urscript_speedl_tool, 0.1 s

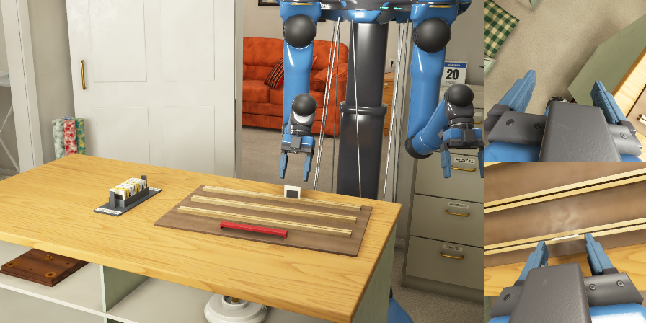R 163 542 1608, -14 90 -41, -95 0 33, 62. L 626 482 1465, 2 88 -48, -100 0 -5, 94. Base. Camera 629, 0 30 96, 100 -1 0

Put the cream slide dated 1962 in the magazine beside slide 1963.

speedl(in_tool([-0.013, -0.001, 0.028, 0.00, 0.00, 0.00]), a=5) # right
rq_move(86) # right
speedl(in_tool([0.000, 0.000, 0.000, 0.00, 0.00, 0.00]), a=5) # left
rq_move(0) # left
set_base([0.000, 0.000, 0.00])
